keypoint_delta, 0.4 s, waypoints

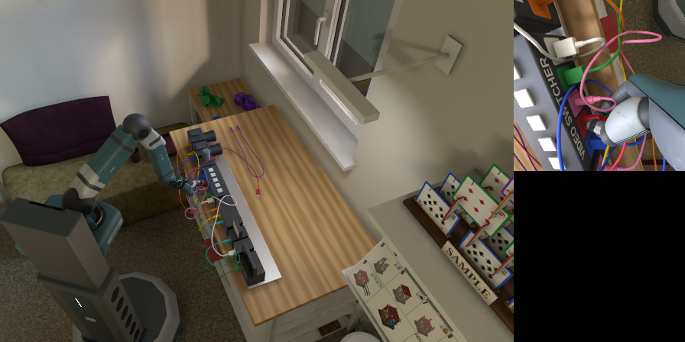R -209 1508 1246, 62 25 74, -8 96 -26, 0, tips 19 44 121, 16 61 127, 6 44 66. Base. Camera 2351, 3 75 66, 100 -4 0

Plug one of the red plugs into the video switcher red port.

R512501510502491501502500499t510534477i508456474m500500501 B500500500
